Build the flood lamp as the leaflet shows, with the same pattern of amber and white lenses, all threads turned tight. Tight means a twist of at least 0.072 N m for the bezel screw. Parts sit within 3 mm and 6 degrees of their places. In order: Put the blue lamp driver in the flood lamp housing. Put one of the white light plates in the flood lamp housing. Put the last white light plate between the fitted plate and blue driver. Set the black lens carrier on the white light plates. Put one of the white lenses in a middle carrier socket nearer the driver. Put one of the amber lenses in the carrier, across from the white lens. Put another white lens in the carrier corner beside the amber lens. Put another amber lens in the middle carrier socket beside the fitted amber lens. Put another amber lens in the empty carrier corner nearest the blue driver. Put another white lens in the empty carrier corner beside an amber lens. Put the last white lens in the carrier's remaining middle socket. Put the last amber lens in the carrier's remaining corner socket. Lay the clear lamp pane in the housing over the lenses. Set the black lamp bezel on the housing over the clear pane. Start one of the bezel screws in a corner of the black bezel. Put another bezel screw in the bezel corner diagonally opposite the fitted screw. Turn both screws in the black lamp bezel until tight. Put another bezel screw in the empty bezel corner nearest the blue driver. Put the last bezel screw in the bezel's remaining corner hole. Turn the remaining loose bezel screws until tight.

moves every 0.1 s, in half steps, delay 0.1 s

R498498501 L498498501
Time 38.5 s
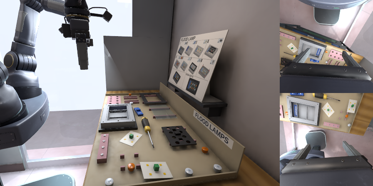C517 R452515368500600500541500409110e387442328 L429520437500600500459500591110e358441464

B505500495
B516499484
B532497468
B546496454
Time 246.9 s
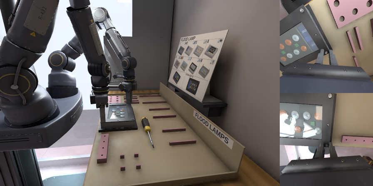C517 R459578393500600500549500413017e449450359 L484578449500600500519500598017e442458474

R497500499500374500500 L497498499500374500500
R497500499500374500500 L497498499501372502500
R497498499500376500500 L499498498500374500500
R497498499500374500500e527522465 L500500500500374500500
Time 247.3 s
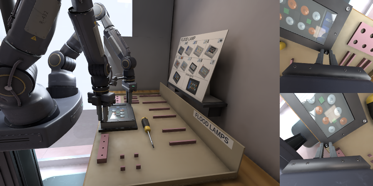C517 R459578393500600500599500483017e454453352 L484578449500600500436500576017e442456465

R497500499500372500500 L498498501500374500500e499494460
R500500500500374500500 L498498501500374500500
R498500501500376500500 L497498499500376500500
R498498501500374500500 L497500499500374500500
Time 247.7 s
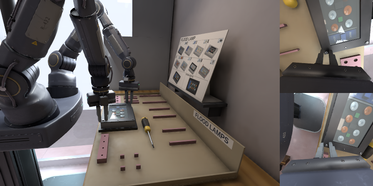C517 R459578393500600500575500566017e459457345 L484578449500600500400500497017e441454455

R497500499500374500500 L498500501500376500500
R498500501500376500500 L498498501500378500500
R498498501500380500483 L498498501500380500483
R498498501500400500500 L497498499500400500500
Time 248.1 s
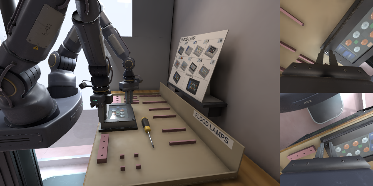C517 R459578393500600500495500600017e462462341 L484578449500600499439500420017e440455444

R498498501500426500500 L497500499500428500500
R498500501502460499500 L498500501500460500500
R498498501502486499500
hold
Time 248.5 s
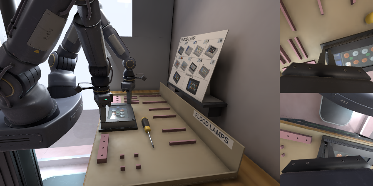C517 R459578393500600500452500588008e463463339 L484578449500600499480499402008e440455440

hold
hold
hold
R498498501500524500500 L498500501500524500500
R498498501500552500500 L498500501500554500500
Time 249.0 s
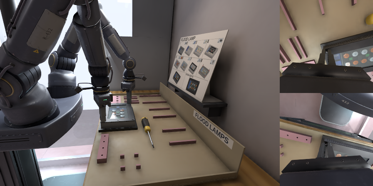C517 R459578393500600500453500588008e463463339 L484578449500600500479500402008e440455440

R498500501500586500500e493490514 L498500501500588500500
R498500501500610500500 L498500501500610500500
R498500501500624500500 L498500501500624500500
R498500501500626500500 L498500501500626500500
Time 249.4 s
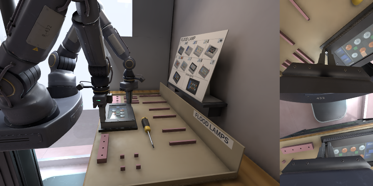C517 R459578393500600500516500599008e460460342 L484578449500600500424500435008e440454449

R498500501500626500500 L498500501500626500500
R498500501498626501500 L498500501500624500500
R498500501498626501500 L498500501500624500500
R498500501500624500500 L497500499500624500500
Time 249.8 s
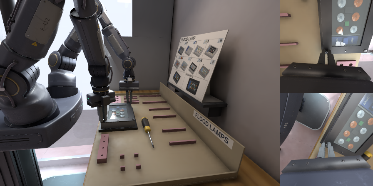C517 R459578393500600500588500548008e456455348 L484578449500600500402500520008e441455459

R498500501499624498500 L497500499498624501500
R498500501499624498500 L497500499498624501500e504512557
R498500501500626500500 L498500501498624501500
R499500503502624499500 L498500501500624500500
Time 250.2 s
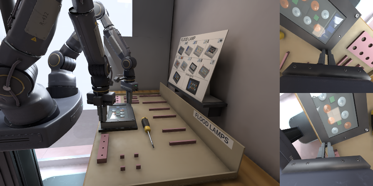C517 R459578393500600499593500463008e452451355 L484578449500600500453500588008e442457469

R498500501500626500500e482488529 L498500501500626500500
R498500501500624500500 L498500501500622500500
R498500501500628500500 L498500501500626500500
R498500501499628498500 L498500501500628500500
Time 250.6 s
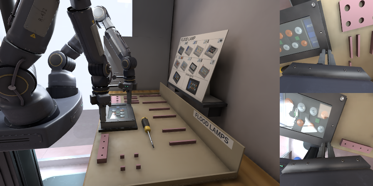C517 R459578393500600500529500404008e447449362 L484578449500600500539500592008e443460478

R498500501499626498500 L498500501500628500500
R498500501500622500500 L498500501500624500500
R498500501502626499500 L498500501500626500500
R498500501500624500500 L498500501500624500500
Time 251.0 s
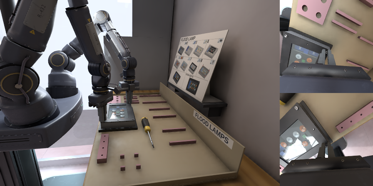C517 R459578393500600500443500418008e442447370 L484578449500600500597500526008e443464486

R498500501500624500500e479496534 L498500501500624500500
R498500501499624498500 L498500501500624500500
R498500501499626498500 L498500501500626500500e505530539
R498500501500622500510 L498500501500622500510
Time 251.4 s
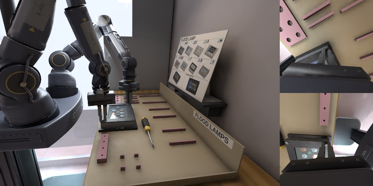C517 R459578393500600500400500493008e437446378 L484578449500600500581500441008e444469493

R498498501500598500500 L498500501500600500500
R498498501500566500500 L498500501500568500500
R498498501499514498500 L498500501500516500500
R497500499500464500500 L497500499500464500500
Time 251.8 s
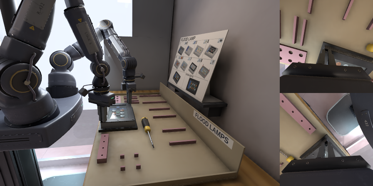C517 R459578393500600500414500552018e434446382 L484578449500600500532500405018e444472496

R497500499500418500500e521500468 L498498496500418500500
R499500498500388500500 L498498496500388500500
R499498498500374500500 L499498498500374500500
R497498499500376500500 L497498499500376500500
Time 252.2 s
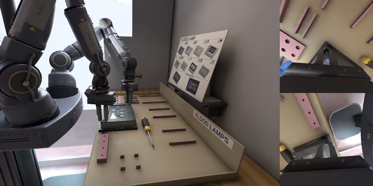C517 R459578393500600499402500482018e438446375 L484578449500600500586500450018e444468491

R497498499501374502500 L497498499500374500500
R497500499501374502500 L497498499500374500500
R499500498500374500500 L499498498500374500500
R499500498500376500500 L497498499500374500500
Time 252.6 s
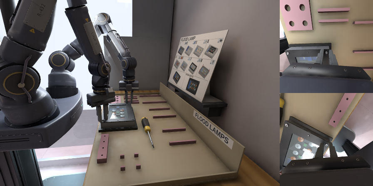C517 R459578393500600500443500418018e443447368 L484578449500600500597500526018e443463484

R497498499500376500500 L498498501500374500500e500484468
R498498501500374500500 L497500499500372500500
R498500501500376500500e531516459 L499500498500376500500
R499500498500374500500 L499498498500374500500
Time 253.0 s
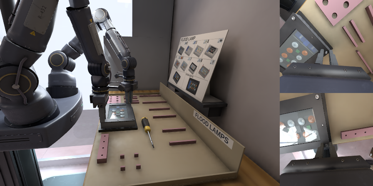C517 R459578394500600500528500404018e448449360 L484578449500600500541500591018e443459476

R499498498500374500500 L498498501500374500500
R497498499500374500500 L497498499500374500500
R498500501500376500500 L497500499500374500500
R498500501500374500500 L500498500500372500500
